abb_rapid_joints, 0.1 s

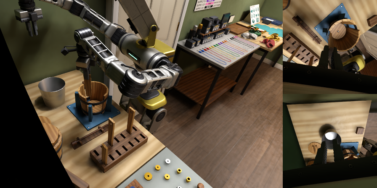R joints 128 49 -107 65 -73 111 -91, 482 -381 392, 0 0 -100, -96 -28 0, 16. L joints 105 14 -79 95 -68 99 -141, 364 -14 312, -8 -8 -99, -71 -69 11, 9. Torso joints 466. Base. Camera 706 707 864, -55 -55 -62, -78 61 14
T_ROB_R: MoveAbsJ [127.7,49.1,-107.3,65.3,-72.6,110.7,-90.6], vmax, fine, tool0;
T_ROB_R: g_MoveTo 16.3;
T_ROB_L: MoveAbsJ [105.3,14.4,-79.3,95.1,-68.5,98.9,-140.8], vmax, fine, tool0;
T_ROB_L: g_MoveTo 8.6;
Set_torso [465.8];
Set_base [0.0,0.0,0.0];

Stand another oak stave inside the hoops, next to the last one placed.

T_ROB_R: MoveAbsJ [127.7,49.1,-107.3,65.2,-72.6,110.7,-90.6], vmax, fine, tool0;
T_ROB_L: MoveAbsJ [104.7,14.5,-79.7,95.8,-69.0,98.3,-140.3], vmax, fine, tool0;
T_ROB_L: g_MoveTo 0.0;
